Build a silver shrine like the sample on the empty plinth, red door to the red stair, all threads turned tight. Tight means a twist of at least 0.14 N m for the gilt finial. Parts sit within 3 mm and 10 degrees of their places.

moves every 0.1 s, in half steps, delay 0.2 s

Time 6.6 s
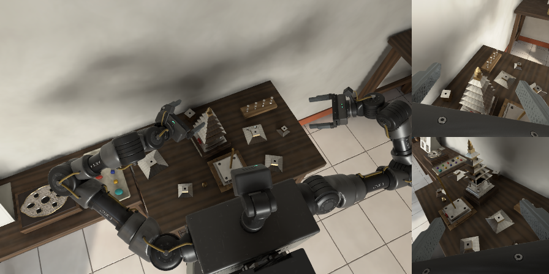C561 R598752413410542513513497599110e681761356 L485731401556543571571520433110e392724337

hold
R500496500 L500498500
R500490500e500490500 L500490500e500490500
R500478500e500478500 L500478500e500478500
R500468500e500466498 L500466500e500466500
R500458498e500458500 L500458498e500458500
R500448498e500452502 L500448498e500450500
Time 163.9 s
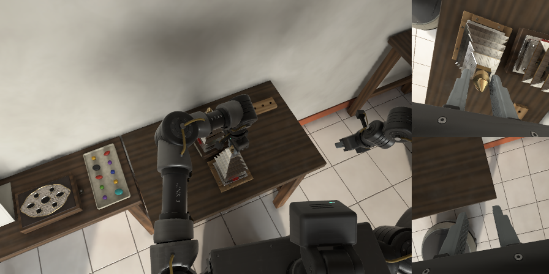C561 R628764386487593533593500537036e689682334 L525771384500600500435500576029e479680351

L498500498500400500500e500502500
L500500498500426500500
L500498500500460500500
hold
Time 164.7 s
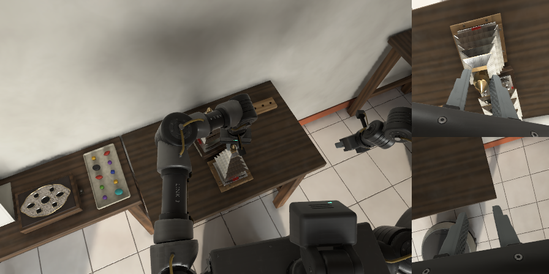C561 R628764386487593533593500537036e689683334 L525771384500600500400500505029e479681351

L500500500500500500500
hold
L502500500500506500500
L502500500500534500500
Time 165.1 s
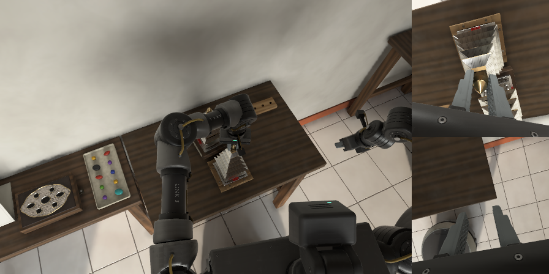C561 R628764386487593533593500537036e688683334 L524771384500600500400500505020e479681351

L502500500500568500500e508478498
L502500500500594500500
L502500500500608500500
L502500500500612500500
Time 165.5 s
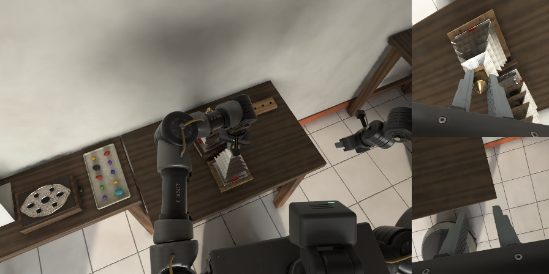C561 R628764386487593533593500537036e688682334 L524771384500600500410500543020e479678350

L504500500500612500500e516466494
L504500500500614500500
L504500500500616500500
L504500500500614500500
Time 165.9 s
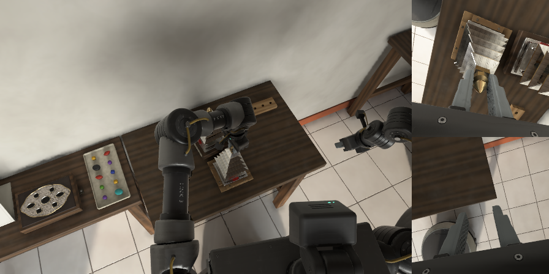C561 R628764386487593533593500537036e688682334 L524771384500600500466500594020e482672350

L504500498500614500500e508484496
L504500498500614500500e504492498
L504500498500612500500e502498500
L504500498500612500500e500500500
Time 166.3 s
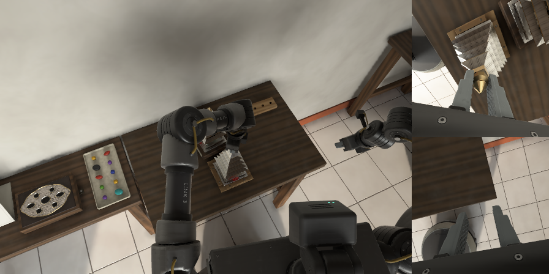C561 R628764386487593533593500537036e689682334 L524771385500600500542500591020e484669349

L504500498500614500500e496502500
L504500498498612500500e500502500
L504500498498614500500e500502500
L504500498500614500500
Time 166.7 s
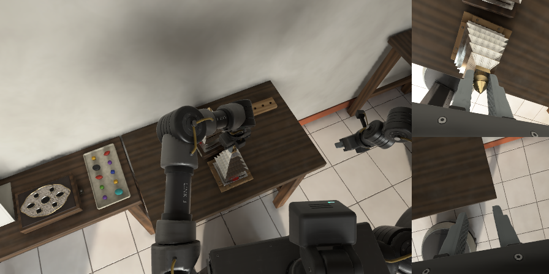C561 R628764386487593533593500537036e689682334 L524772385500600501594500535020e484669349

L502500498500614500500e500500500
L502500498500612500500e496506502
L502500498500614500500
L502500498500614500500e502500500
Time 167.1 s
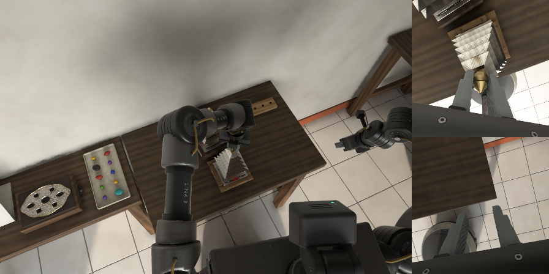C561 R628764386487593533593500537036e689682334 L524772385500600500595500468020e484669349

L502500498500612500500e498508502
L502500498500612500500
L502500498498614500500e502500500
L502500498500614500500e502500500
